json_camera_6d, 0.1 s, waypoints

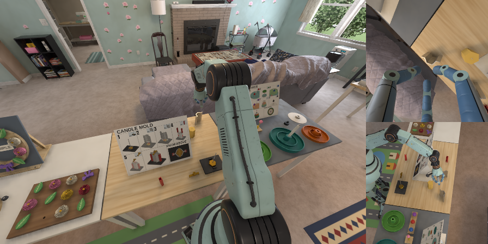R 131 -135 895, 18 47 87, -85 52 -11, 29, tips 0 -22 146, 20 11 146, -19 11 147. Base. Camera 784, 0 -70 -71
{"arm": {"position": [0.131, -0.135, 0.895], "rotation": [0.500, 0.717, -0.486, -0.848, 0.519, -0.107], "gripper": 0.029, "thumb": [0.000, -0.022, 0.146], "index": [0.020, 0.011, 0.146], "middle": [-0.019, 0.011, 0.147]}, "base": [0.000, 0.000, 0.000]}

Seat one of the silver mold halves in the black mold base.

{"arm": {"position": [0.114, -0.125, 0.931], "rotation": [0.697, 0.554, -0.455, -0.668, 0.732, -0.133], "gripper": 0.029, "thumb": [0.000, -0.022, 0.147], "index": [0.020, 0.011, 0.147], "middle": [-0.020, 0.011, 0.147]}, "base": [0.001, 0.000, 0.000]}
